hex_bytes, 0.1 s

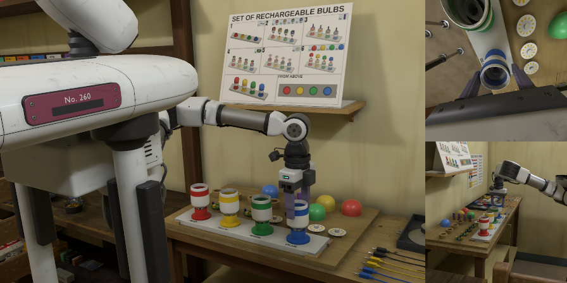R 198 458 1073, 0 100 0, 65 0 76, 66. Base. Camera 1378, -2 23 97, 100 6 0

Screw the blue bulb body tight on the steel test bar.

8008008008018007EE65E800800800
